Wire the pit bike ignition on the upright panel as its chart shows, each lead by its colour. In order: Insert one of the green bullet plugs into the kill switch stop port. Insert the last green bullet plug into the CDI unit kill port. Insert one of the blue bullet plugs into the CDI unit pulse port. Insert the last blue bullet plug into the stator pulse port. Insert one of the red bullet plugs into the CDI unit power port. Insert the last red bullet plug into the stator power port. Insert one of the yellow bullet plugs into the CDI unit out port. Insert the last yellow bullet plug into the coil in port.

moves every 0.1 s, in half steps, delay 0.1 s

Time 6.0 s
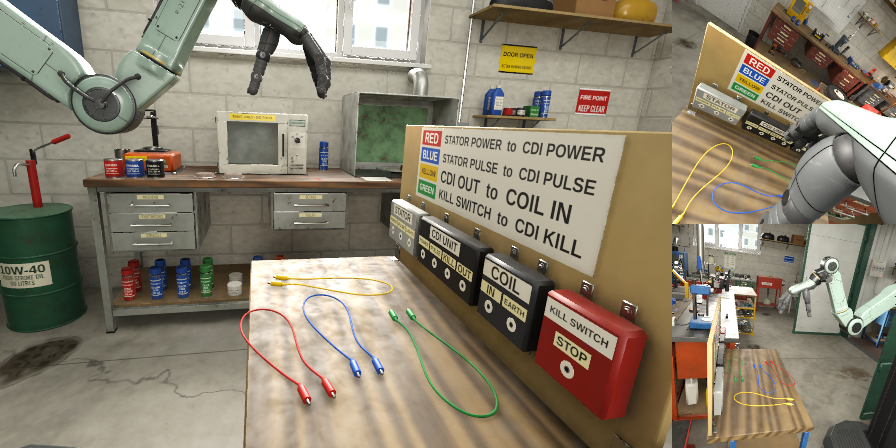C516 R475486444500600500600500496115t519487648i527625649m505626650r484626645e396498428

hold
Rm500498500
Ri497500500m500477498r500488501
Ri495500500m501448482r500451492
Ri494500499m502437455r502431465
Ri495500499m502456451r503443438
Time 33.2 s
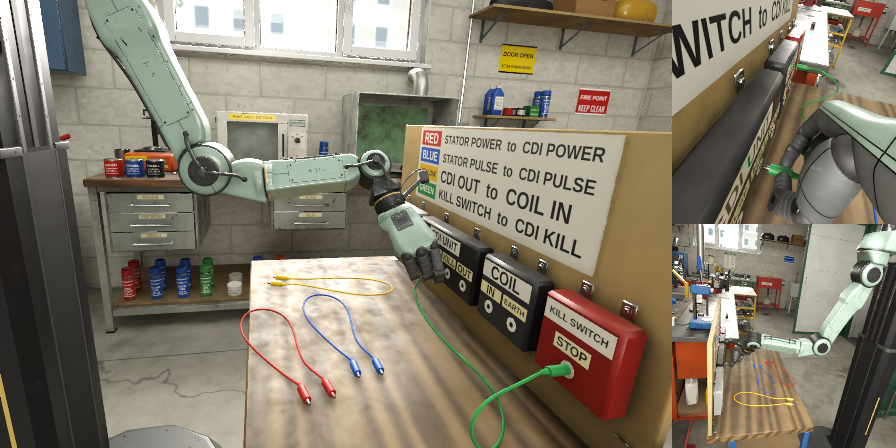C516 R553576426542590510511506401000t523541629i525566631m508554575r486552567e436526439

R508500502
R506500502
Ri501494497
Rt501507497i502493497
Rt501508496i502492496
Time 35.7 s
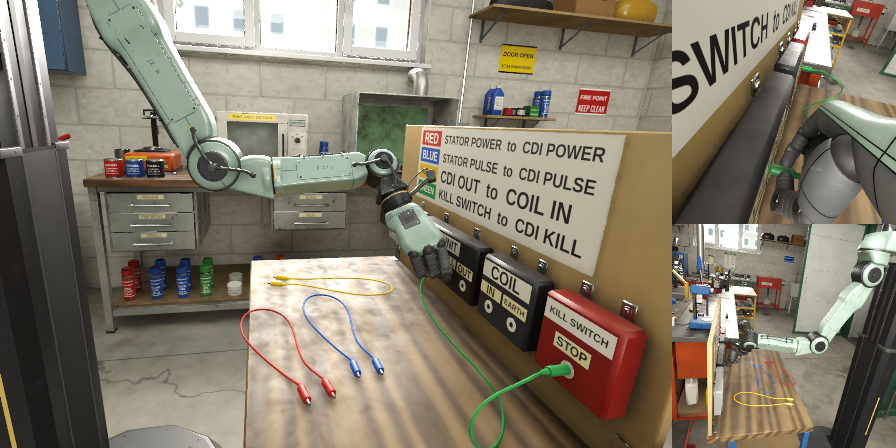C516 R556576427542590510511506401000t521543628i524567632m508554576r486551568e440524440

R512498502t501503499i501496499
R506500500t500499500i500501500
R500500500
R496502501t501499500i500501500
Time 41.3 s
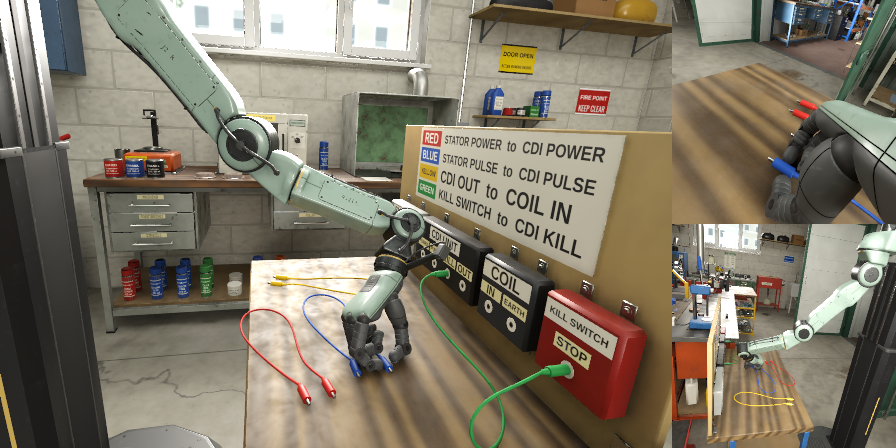C516 R524601386523591465416500446006t523538629i524573631m508552589r487548580e458513430

Rt499502500i500495500
Rt500502500i501495500
Rt499500500i500499500
Rt500502499i501497498m500500499r500500499
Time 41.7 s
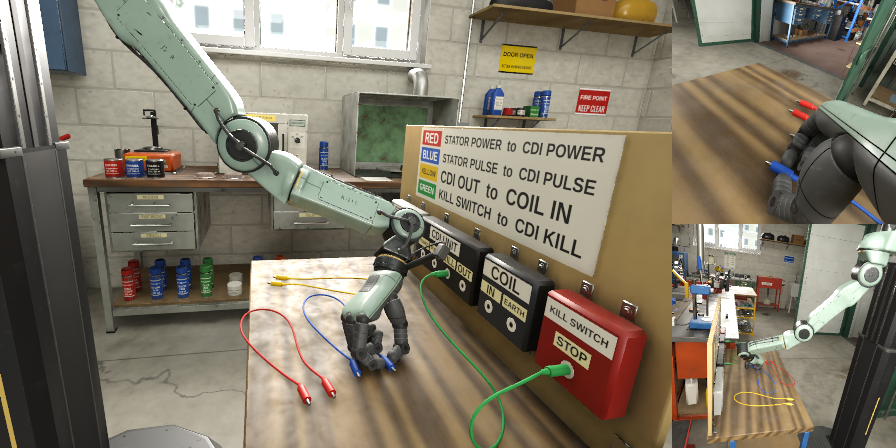C516 R524601386523591465416500446002t523539628i525568631m508552589r487548580e458513430

Rt500507497i501493496m500500496r500500496
Rt501510496i502491495
Rm500500496r500500496
Rt501507498i501494497m500500496r500500497
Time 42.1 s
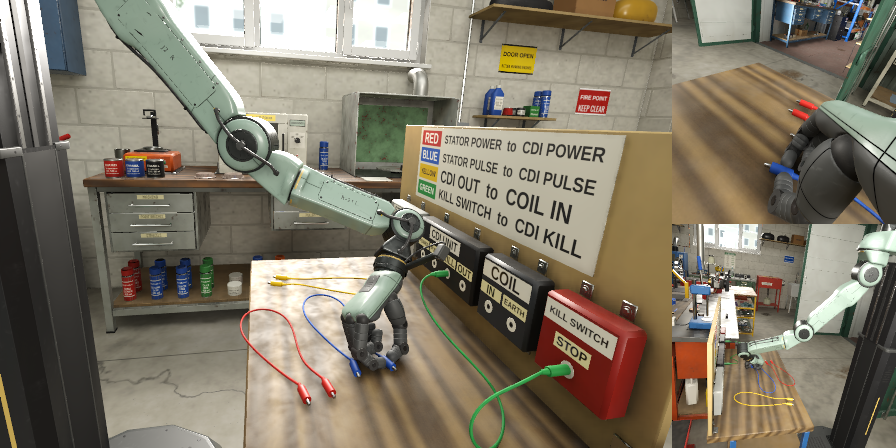C516 R524601386523591465416500446000t522541627i525566630m508552586r487548576e458513430

Rt501504499i500496498m500500496r500500497
Rm500500496r500501497
Rm500500496r500501497
Ri501496498m500500496r500501497
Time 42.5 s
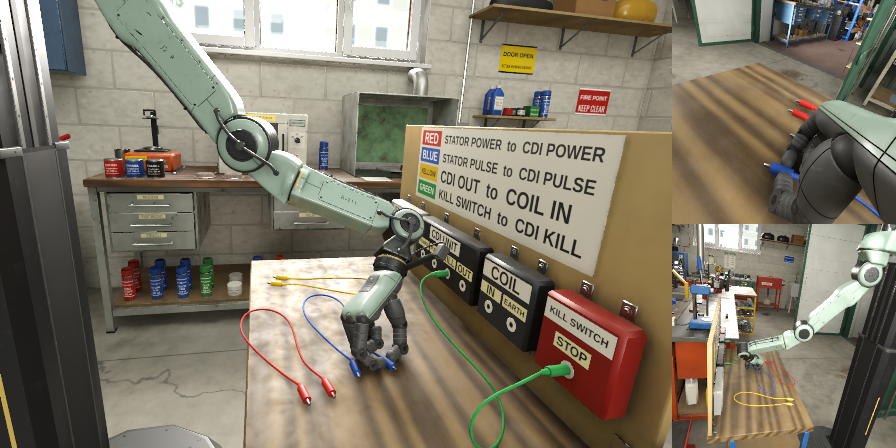C516 R524601386523591465416500446000t522541628i525567630m508552580r487549572e458513430

R500496500
R500488500t501505499i501495498m500501498r500501498
R503474503498498499500t501504498r500501498
R503462511498492499500m500502499r500501498
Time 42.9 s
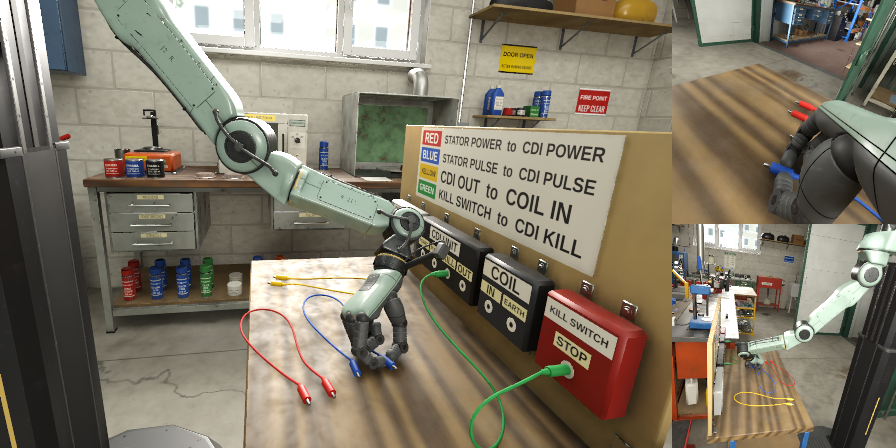C516 R524599386523591465416500446000t522541628i525567630m508553577r487550569e456514431

R507452527500482500500t501504498m500501499r500501499
R509450540499474502500t501506498
R516448553499464502500t502507498i501494497
R519446568498454499500t502508497i501493496
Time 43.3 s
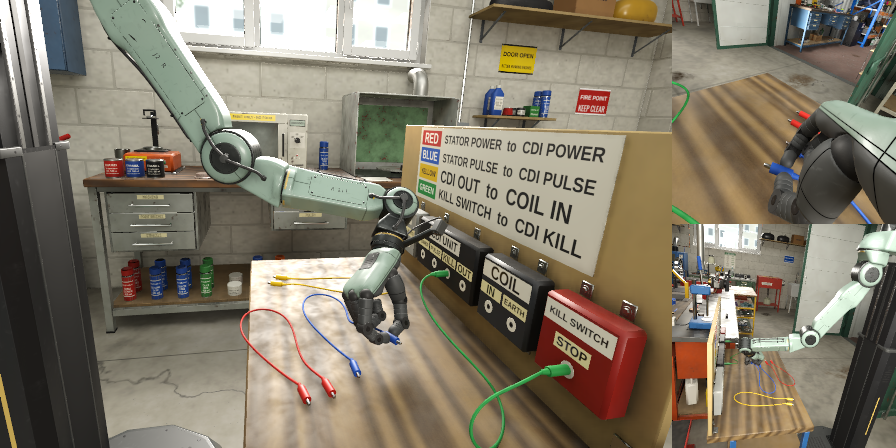C516 R526589393527591468425499434000t522541628i525567630m508554576r487551567e446521435

R523448582498446499500t502509496i502491495
R528452590498442499500t502510496i502490495
R533458593498440499500
R538468597498438501500t502511495i501489494
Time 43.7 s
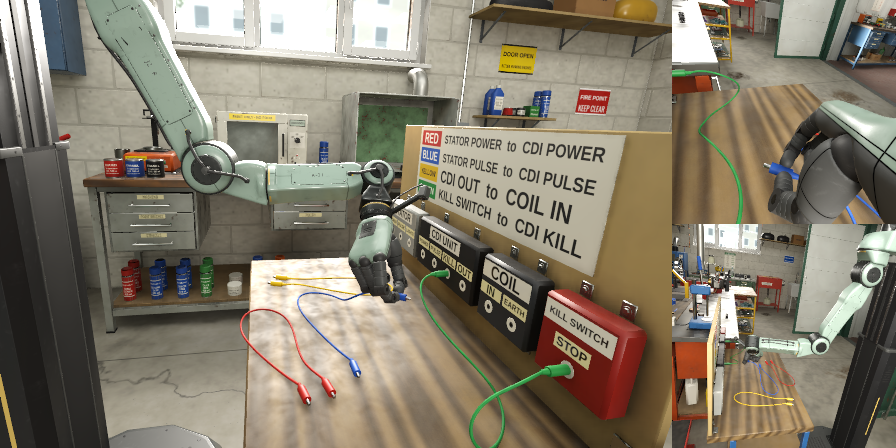C516 R532577412538591481458499409000t522542628i526566631m508554576r487551567e434527440

R540484597498438501500
R539500593496442499500
R535508579496452499500
R527510556499466498500
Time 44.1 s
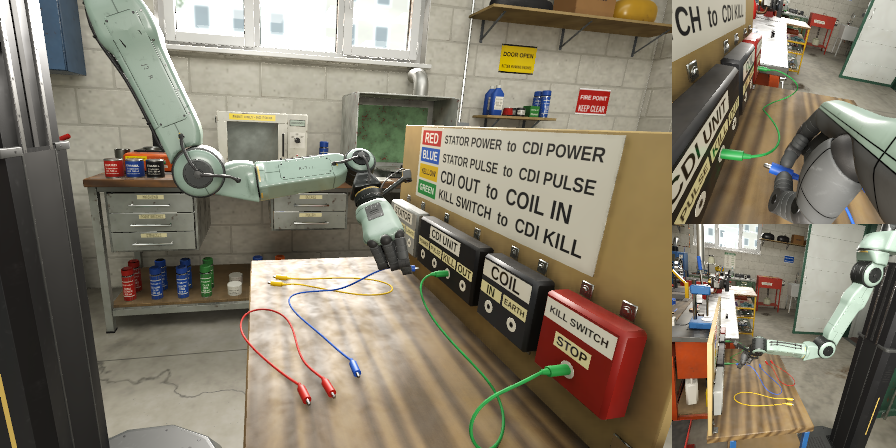C516 R541575433542591496501495400000t522542628i525566631m508554576r487551567e429528443

R517510532501478498500
R507506512
R501502502t502510496i502490495
Rt502507497i501494497
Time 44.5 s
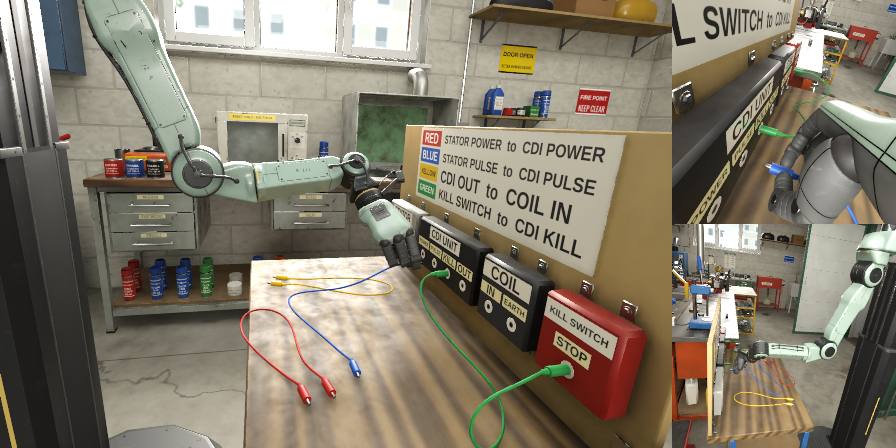C516 R544576439542591501515495401000t522542628i525566631m508554576r487551567e429528443

Rt502505498i501495498
R504500501
R512500502499500502500
R520498502499500504500
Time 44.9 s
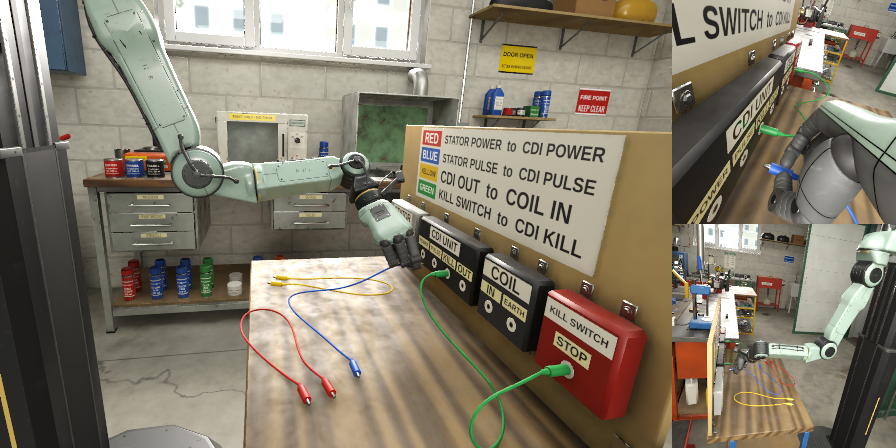C516 R544576440542591502515495401000t523541628i525567631m508554576r487551567e430528444

R526496504500500506500
R526498504
R520498504499500502500
R511500503
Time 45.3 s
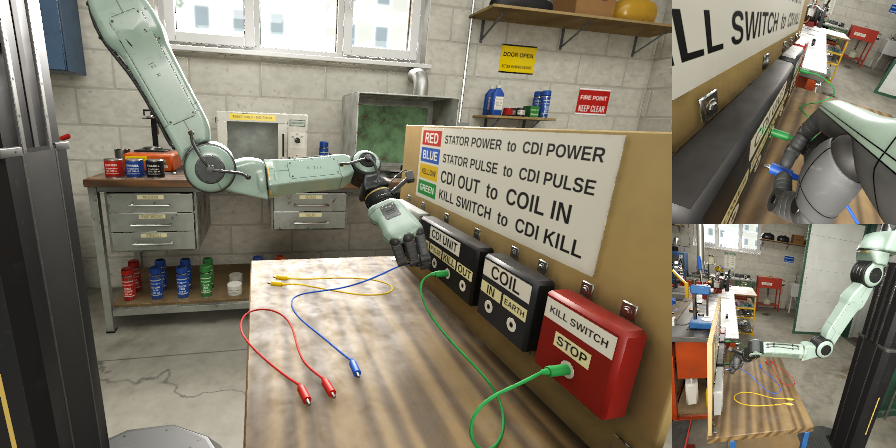C516 R550576440539592501515495401000t523541628i525567631m508554576r487551567e436525445

R510500503
hold
R504500499i501494497
Rt501507497i501493496
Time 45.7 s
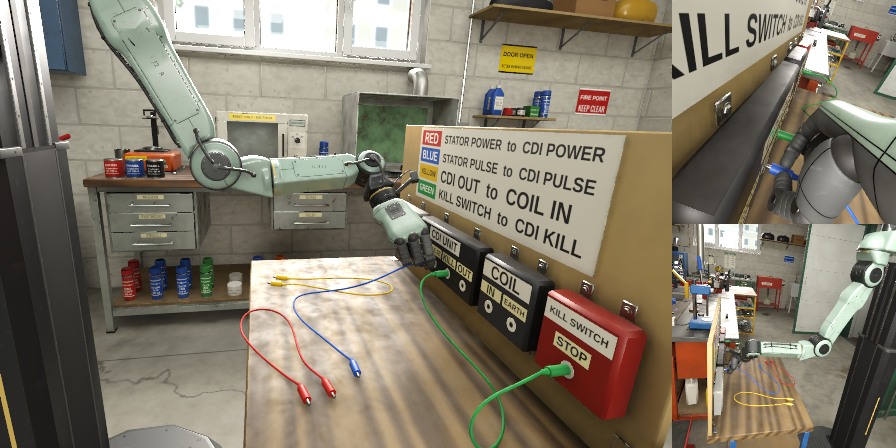C516 R551576441539592501515495401000t523541628i525567631m508554576r487551567e438524446

Rt502508497i502492496
R502500501t502509496i502491495
Rt502510496i502490495
R504500501t503517492i503484490m500500501r500500501
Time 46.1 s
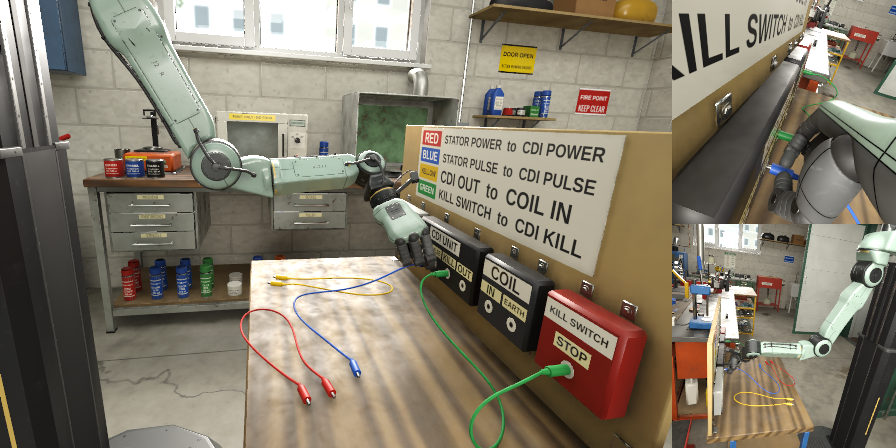C516 R551576441539592501515495401000t523542628i525566631m508554576r487551567e438524446

R506500502t504526485i505476482m500500502
R510500503t505529482i506474480m500500501
R515500505i506473480
R519498506i507473479m500500499r500500499
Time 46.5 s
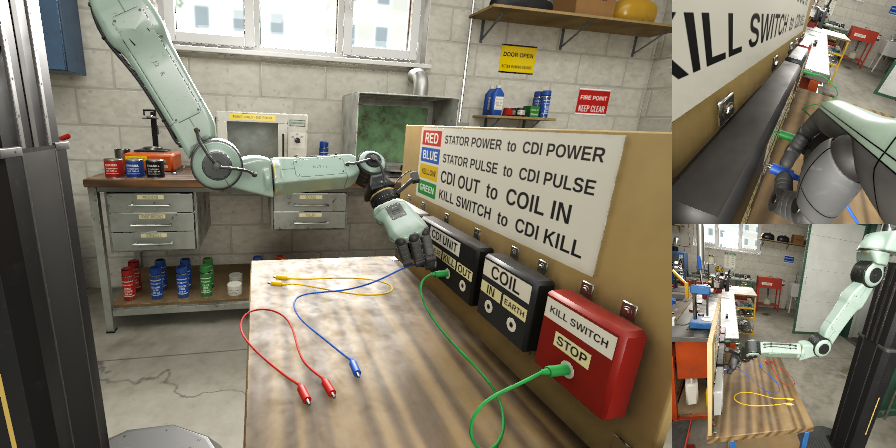C516 R552576441539592501515495401000t522542628i525566631m508554577r487551568e439524446

R521498506
R519496508
R519492508
R518494510
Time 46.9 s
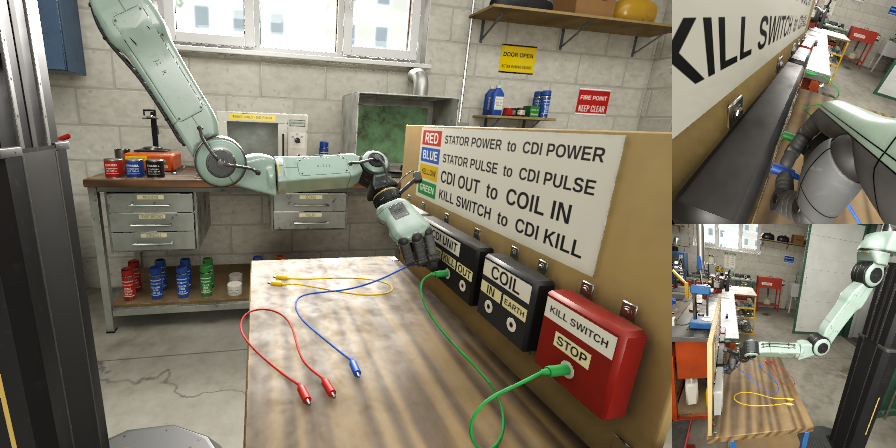C516 R553576441539592501514495401000t521543628i525566631m508554576r487551567e441523447

R517498513
R517500513
R516504509
R517504505
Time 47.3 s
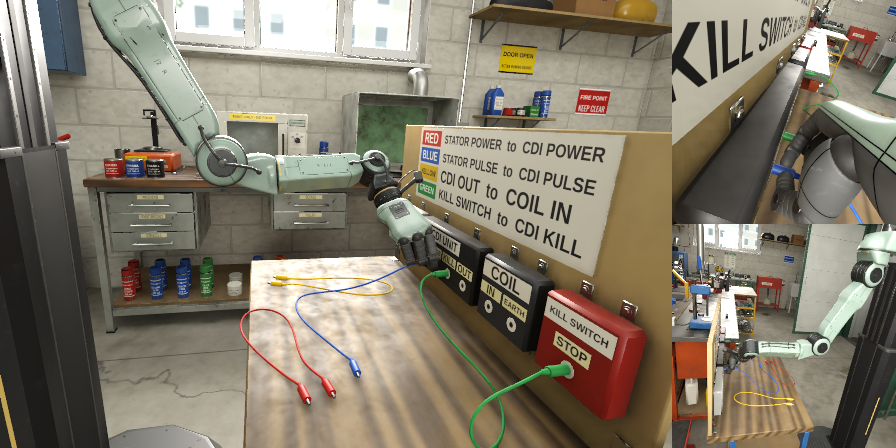C516 R553576441539592501514495401000t520543628i525567631m508554576r487551567e441523447

R518500501501498498500
R518498501
R517498505501500496500
hold
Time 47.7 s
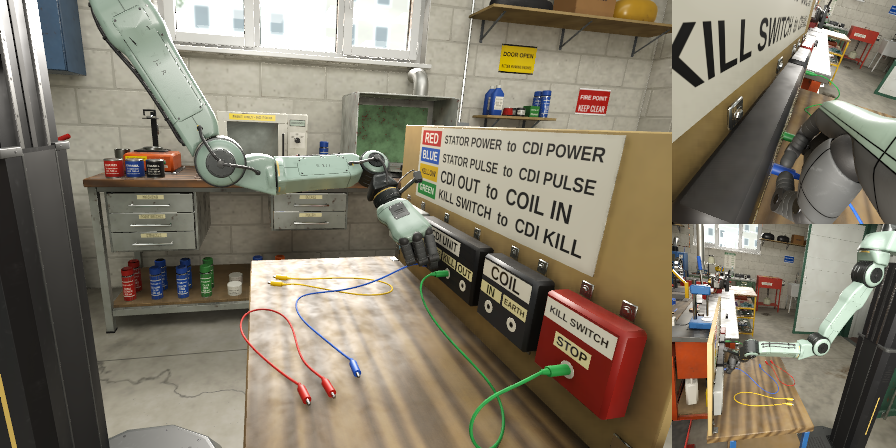C516 R553576441539592501515495401000t520543628i525566631m508554576r487551567e440523446

R519496508
R517496505
hold
R519496506
R517496505t503515492i503484491
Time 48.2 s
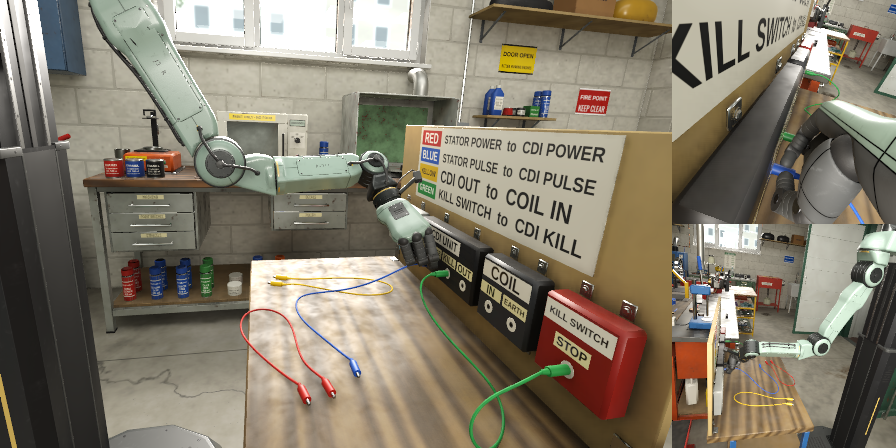C516 R553576441540592501514495401000t520543628i525567631m508554576r487551567e440523446

R515498505t501500500i500499500
R511498503t500499500i499500500
R502502501i499501499
R492504498499500502500t500499500
